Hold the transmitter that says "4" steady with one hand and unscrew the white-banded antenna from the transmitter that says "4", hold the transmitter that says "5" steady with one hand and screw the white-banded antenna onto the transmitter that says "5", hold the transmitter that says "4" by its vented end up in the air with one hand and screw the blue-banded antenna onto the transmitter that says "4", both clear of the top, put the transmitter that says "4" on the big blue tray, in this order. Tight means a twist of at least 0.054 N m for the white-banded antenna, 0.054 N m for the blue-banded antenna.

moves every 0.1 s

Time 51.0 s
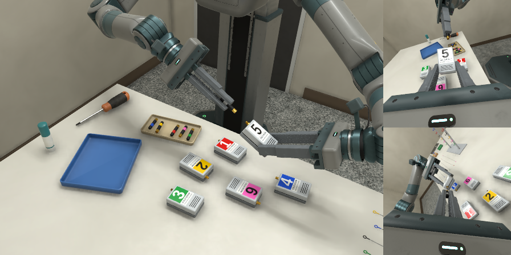C540 R523625417572546447439577484009e432611525 L542638398419538544552515584049e624623449

R514509491
R509505495
hold
hold
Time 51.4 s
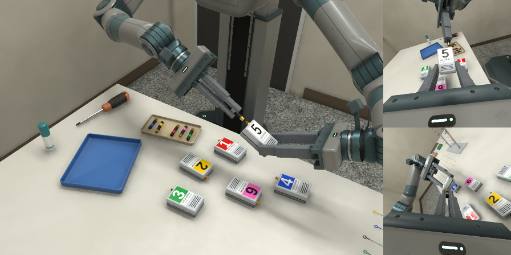C540 R527628414572546447439577484009e436612523 L542638398419538544552515584049e624623449

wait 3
L500499501
hold
L500499501
hold
hold
R502500499
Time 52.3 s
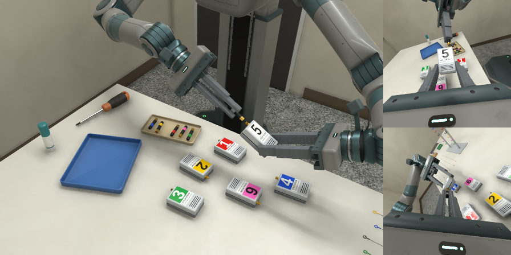C540 R527628414572546447439577484009e436611523 L542638398419538544552515584049e624623449

R504501497
R505501497
R504501498
R503500500
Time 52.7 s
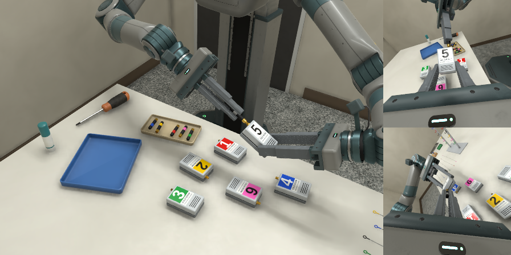C540 R528629412572546447439577484009e438612522 L542639398419538544552515584049e624623449

R503500500
hold
hold
hold
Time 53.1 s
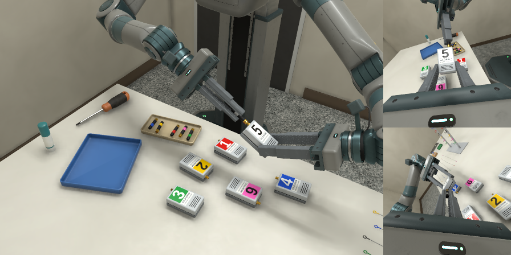C540 R529629412572546447439578484009e439612521 L542639398419538544552515584049e624623449

R500499502508505495500
R500499502517511488500
R500498502530519479500
R500499502539524472500e506505499
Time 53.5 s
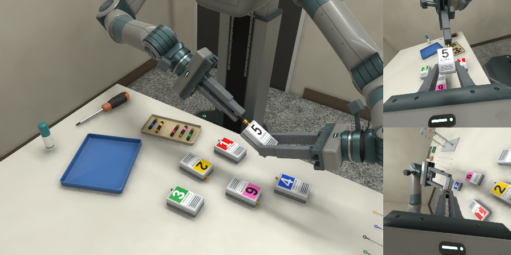C540 R529629412572546448453588513009e439612521 L542638398419538544552515584049e623623449

R500498501544528468500
R500499501545529467500
R500498501546529466500
R500499501546529466500
